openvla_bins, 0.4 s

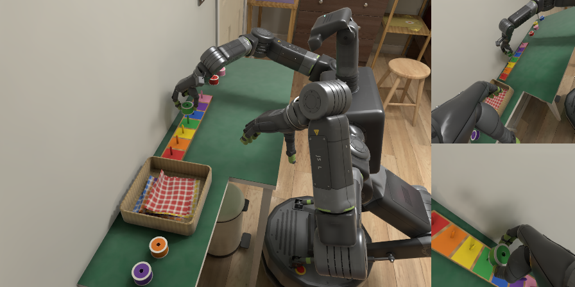R -109 -141 1181, 1 75 67, -97 -16 19, 41, tips 14 17 124, 24 73 125, 7 73 125, -10 43 56, -22 42 51. L 137 9 761, 1 74 67, 72 46 -52, 96, tips 15 12 123, 21 -106 124, 4 -106 125, -13 -107 122, -28 -104 102. Base. Camera 1598, -1 -75 -67

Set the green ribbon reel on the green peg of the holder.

128 130 130 128 128 128 70 129 128 128 128 128 128 128 127 128 128 128 128 128 128 128 128 128 128 128 128 128 255 128 128 128 128 128 128 128 128 128 128 128 128 128 128 128 128 128 128
